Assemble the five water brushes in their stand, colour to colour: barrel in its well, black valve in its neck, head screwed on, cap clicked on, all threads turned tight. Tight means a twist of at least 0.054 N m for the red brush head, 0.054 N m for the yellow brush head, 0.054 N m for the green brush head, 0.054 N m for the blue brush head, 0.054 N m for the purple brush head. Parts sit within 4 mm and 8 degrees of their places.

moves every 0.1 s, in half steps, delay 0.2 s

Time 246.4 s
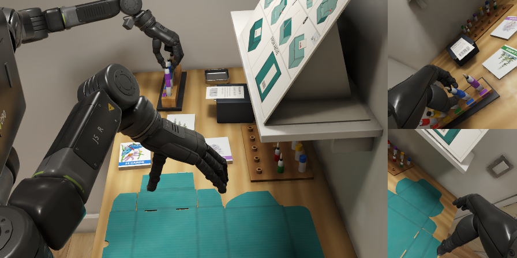C532 R494630424500600500600500509096t515488623i521606624m504606625r487607622l472604602e449593345 L476664616501600500401501515012t514466624i524437625m506440624r490457556l478458551e379620597

Li500497500l500501504
Lt500504501r500501506l500501503
Ll500499504
Lr500501505l501501504
Lm500499500r500500502l501501504
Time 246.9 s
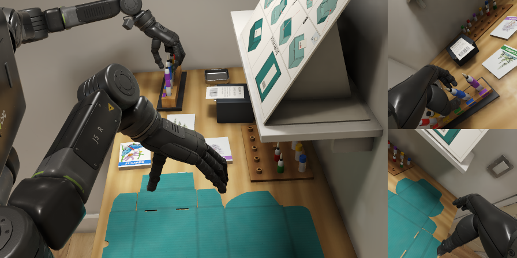C532 R494630424500600500600500509096t515488623i521606624m504606625r487607622l472604602e449593345 L476664616501600500401501515028t515475624i524431625m506432625r490459563l478460556e379620597

Lr500500502
hold
Lt500498500i500501500
Lt500494500i500507500m500506500
Li500510500m500510500
Lt500494500i499505500
Lt500495500i499504500
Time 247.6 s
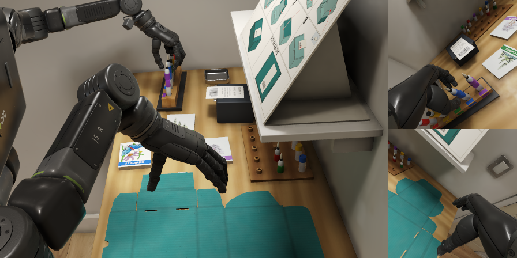C532 R494630424500600500600500509096t515488623i521606624m504606625r487607622l472604602e449593345 L476664616501600500401501515025t515473625i524433625m506432625r490460566l479461559e379620597

Lt500499500i500501500m501500500
Lt501493498i500505499m500502499r500500499l500500499
Lt502487495i499508497m500505497r500500497l500500498
Lt502484494i498509497m499507497l501500497
L499498498501494502500i498509497m500507498r500500497l501499497
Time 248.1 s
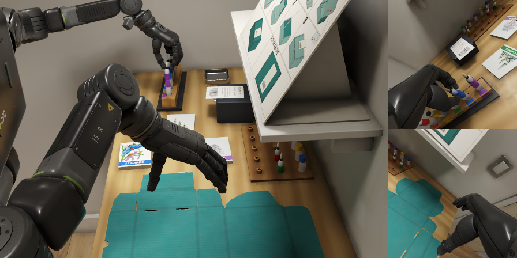C532 R494630424500600500600500509096t515488623i521606624m504606625r487607622l472604602e449593345 L476664616501600500401501515012t515467625i524440626m506440625r490460566l479461559e379620597

L499498498501486502500t501487496m500505498
L499498498500488500500t501495499i499504499m500502499l500500501
L501498498500494500500t500501500i500500499m500499500r500500501
Lt500501500i500499500m500498500
Lt500501500i500498500m500498500
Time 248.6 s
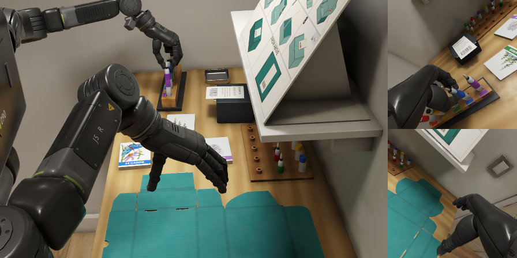C532 R494630424500600500600500509096t515488623i521606624m504606625r487607622l472604602e449593345 L476665616501600500400501508009t515466624i524441625m506442624r490460562l479461557e378620597

Lt500502500i500498500m500497500r500500501
Lt500504500i500496500m500496500
Lt500507500i500492500m500492500r500500501l500500501
Lm500493501r500500502
Li500496500l500500502
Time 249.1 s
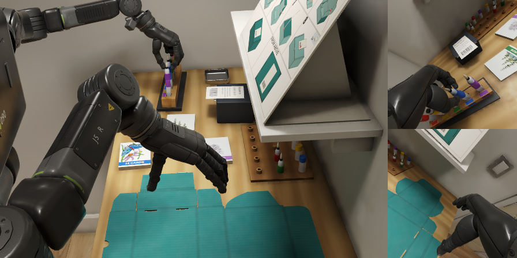C532 R494630424500600500600500509096t515488623i521606624m504606625r487607622l472604602e449593345 L476665616500600500400500508016t515469624i524438625m506439624r490460564l479461558e378620597

hold
L499498498
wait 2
L501472489500502500500
L503444481498504499500
L506420463497506497500
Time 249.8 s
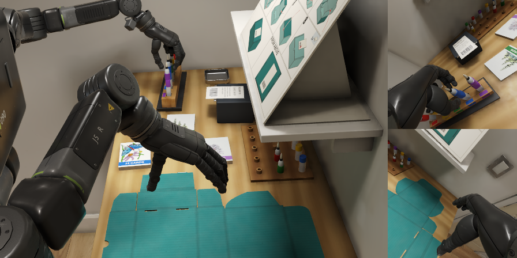C532 R494630424500600500600500509096t515488623i521606624m504606625r487607622l472604602e449593345 L476664615500600500400500508028t515475624i524431625m506432625r490460566l478461560e378619597

L510414447496508495500
L514412432496510493500
L519420422495512489500t500501500m500499500e506480507
L526436414498512484500
L530450408501512481500i500499500
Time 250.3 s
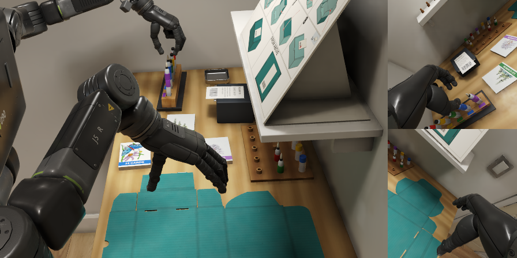C532 R494630424500600500600500509096t515488623i521606624m504606625r487607622l472604602e449593345 L478644603505600497401505515028t515475624i524431625m506432625r490460566l478461560e379615599

L537474404504512476500
L544498405506510471500
L549524407505508467500
L550540413505506467500t500501500m500499500
L552554419503506468500
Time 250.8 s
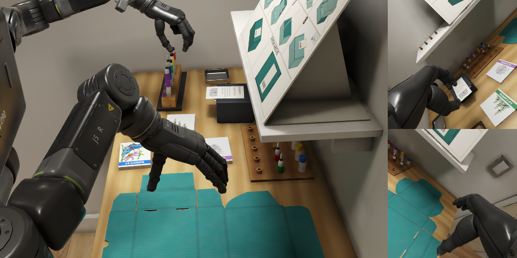C532 R494630424500600500600500509096t515488623i521606624m504606625r487607622l472604602e449593345 L487636582522597498406522524029t515475624i524430625m506431625r490460566l478461560e380615599

L553558423501504468500
L554562425496504470500
L555564422492504473500
L555560424490504478500
L555558422488504480500
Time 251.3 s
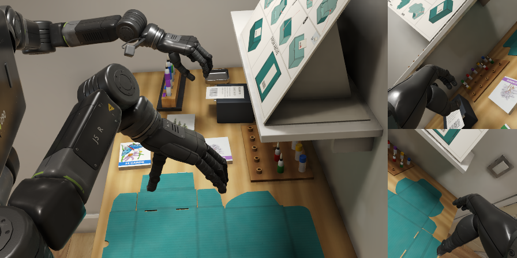C532 R494630424500600500600500509096t515488623i521606624m504606625r487607622l472604602e449593345 L503651559550587497418548529031t514476624i524430625m506430625r490460566l478461560e387637590

L557556424487504485500
L558552425488504489500t501501500i500499500
L562546424492506494500
L568540423496508501500
L571530422503508510500
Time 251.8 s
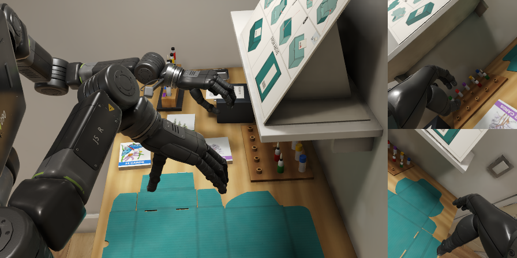C532 R494630424500600500600500509096t515488623i521606624m504606625r487607622l472604602e449593345 L518665539561578487426562526031t515476624i524430625m506430625r490460566l478461560e400655572

L572522426509508516500
L574514429517510522500
L570506439522510525500
L564500447524508526500
L555500458522506525500
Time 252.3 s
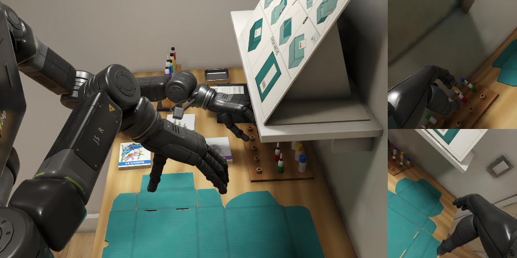C532 R494631424500600500600500509096t515488623i521606624m504606625r487607622l472604602e449593345 L535672521552585487422553535032t515477624i524429625m506430625r490460566l478461560e419656562

L546500470518506518500
L536504480512504513500
L518504491506502507500
hold
hold
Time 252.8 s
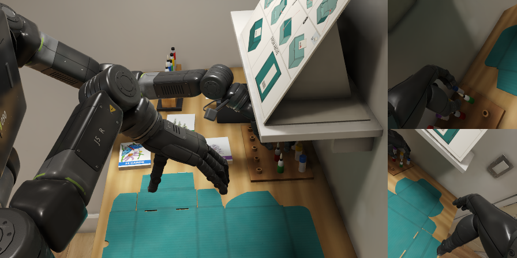C532 R494631424500600500600500509096t515488623i521606624m504606625r487607622l472604602e449593345 L550674511533594500417529547032t515477624i524429625m506430625r490460566l478461560e442646550

L499496502500500500500
hold
hold
L501516502499500513500
L505534503501500525500
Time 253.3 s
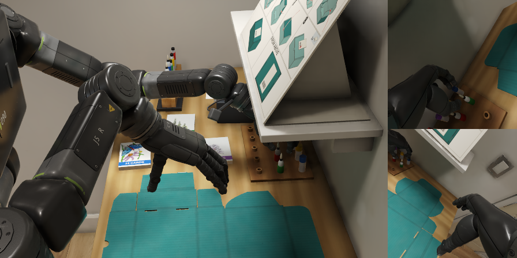C532 R494631424500600500600500509096t515488623i521606624m504606625r487607622l472604602e449593345 L550674511532595501417528548032t515477624i524429625m506430625r490460566l478461560e443645550

L506544500500500531500
L504544499499500532500
L502542501498500530500
L502536501499500525500
L500522500500500516500
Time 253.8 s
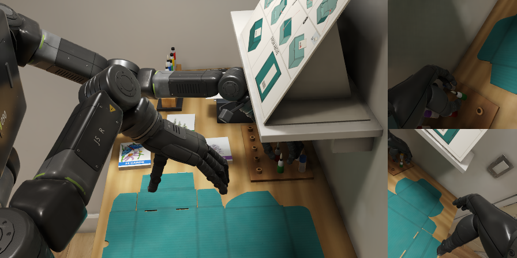C532 R494631424500600500600500509096t515488623i521606624m504606625r487607622l472604602e449593345 L550683511513599500413511548032t515477624i524429625m506430625r490460566l478461560e449640545

L498506501
hold
Lt500499500i500503500m500503500
Lt500493500i500508500m500508500
Lt500489500i500512500m500511500
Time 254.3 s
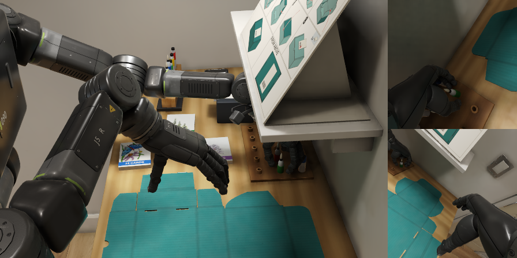C532 R494631424500600500600500509096t515488623i521606624m504606625r487607622l472604602e449593345 L550689511500600500412500548032t515477624i524429625m506430625r490460566l478461560e454636539

Lt500490501i500505500m500505500
Lt500497501i499505500m500505500
Lt500497500
Li499503499m500502499l501500499
Lt500495498i500503499m500502499r500500497l501500497
